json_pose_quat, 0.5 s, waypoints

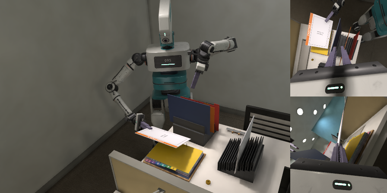R 546 -132 877, 77 62 16, 34 -18 -92, 3. L 489 165 1170, -4 -31 -95, -99 14 -1, 20. Base. Camera 1846 84 1891, -86 -14 -50, -11 99 -11
{"right": {"position": [0.546, -0.132, 0.877], "rotation": [0.615, -0.626, 0.171, -0.447], "gripper": 0.003}, "left": {"position": [0.489, 0.165, 1.170], "rotation": [0.118, 0.645, -0.747, 0.105], "gripper": 0.020}, "base": [0.000, 0.000, 0.000]}

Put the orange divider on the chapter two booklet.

{"right": {"position": [0.608, -0.085, 0.855], "rotation": [0.633, -0.630, 0.297, -0.338], "gripper": 0.000}, "left": {"position": [0.489, 0.164, 1.170]}}
